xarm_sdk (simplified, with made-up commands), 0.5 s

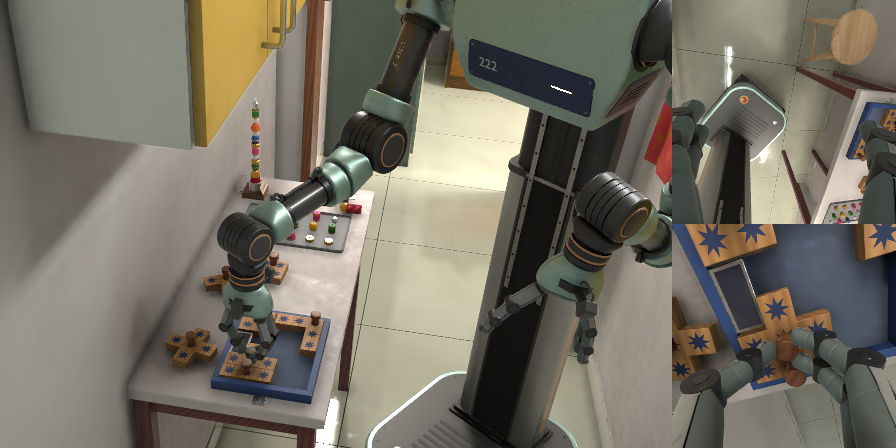R 525 -214 54, -1 2 -100, -38 93 2, 11, tips 0 -15 145, 12 14 147, -12 14 146. L 343 216 257, 15 -17 -97, 64 -73 22, 126, tips 0 75 145, 12 -74 147, -12 -74 147. Base. Camera 1161 544 961, -63 -56 -54, -70 72 6
right.set_servo_cartesian([525.0, -214.5, 53.9, 178.6, 0.1, -157.8])
right.set_gripper_position(76)
right.move_thumb(0.0, -14.6, 145.2)
right.move_index(11.5, 13.7, 146.5)
right.move_middle(-11.5, 13.8, 146.5)
left.set_servo_cartesian([343.0, 215.7, 257.3, 167.1, -0.1, 41.3])
left.set_gripper_position(850)
left.move_thumb(0.0, 75.1, 145.4)
left.move_index(11.5, -74.1, 146.5)
left.move_middle(-11.5, -74.1, 146.5)
base.move(0.0, 0.0, 0.0)

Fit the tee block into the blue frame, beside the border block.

right.set_servo_cartesian([525.2, -214.6, 53.8, 178.6, 0.1, -157.8])
right.set_gripper_position(171)
right.move_thumb(0.0, -21.0, 145.1)
right.move_index(11.5, 21.4, 146.6)
right.move_middle(-11.5, 21.4, 146.5)
left.set_servo_cartesian([343.0, 215.6, 257.3, 167.1, -0.1, 41.3])
